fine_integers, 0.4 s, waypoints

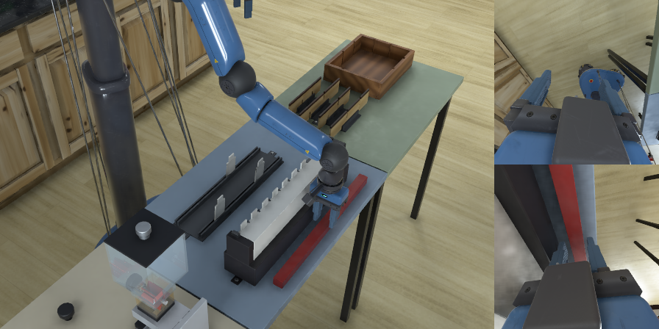R 315 -588 44, 0 0 -100, 51 -86 0, 40. L 501 395 202, 0 0 -100, 0 -100 0, 94. Base. Camera -346 -1511 1202, 31 69 -65, 91 -41 0
31528,-58771,4394,-30266,-8368,47,3975,50072,39528,20169,31415,0,-6,9400,0,0,0

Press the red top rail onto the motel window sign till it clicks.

31517,-58789,2457,-30268,-8366,46,3975,50082,39551,20167,31416,0,-4,9400,23,-29,4
